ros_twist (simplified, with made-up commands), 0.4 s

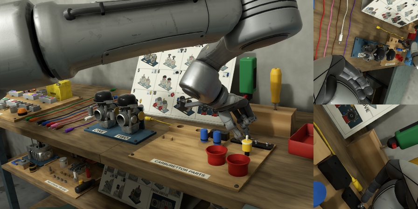R 714 -333 850, 9 -42 -90, 100 3 8, 5, tips 16 35 134, 17 66 135, 7 47 80, -11 43 71. L 576 361 1089, -58 -80 18, -27 39 88, 22, tips 15 -31 134, 25 -69 136, 6 -70 135, -11 -70 131. Base. Camera -33 -636 1204, 74 60 -30, 61 -79 -8

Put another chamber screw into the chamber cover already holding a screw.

right_twist: {linear: {x: 0.000, y: 0.000, z: 0.000}, angular: {x: 0.00, y: 0.00, z: 0.00}}
right_gripper: {position: 0.000}
right_thumb: {thumb_x: 0.003, thumb_y: 0.014, thumb_z: 0.000}
right_index: {index_x: 0.000, index_y: -0.010, index_z: 0.000}
right_middle: {middle_x: 0.000, middle_y: 0.000, middle_z: 0.000}
right_ring: {ring_x: 0.000, ring_y: 0.000, ring_z: 0.000}
left_twist: {linear: {x: 0.000, y: 0.000, z: 0.000}, angular: {x: 0.00, y: 0.00, z: 0.00}}
left_gripper: {position: 0.022}
left_thumb: {thumb_x: 0.000, thumb_y: 0.000, thumb_z: 0.000}
left_index: {index_x: 0.000, index_y: 0.000, index_z: 0.000}
left_middle: {middle_x: 0.000, middle_y: 0.000, middle_z: 0.000}
left_ring: {ring_x: 0.000, ring_y: 0.000, ring_z: 0.000}
cmd_vel: {linear: {x: 0.000, y: 0.000}, angular: {z: 0.000}}
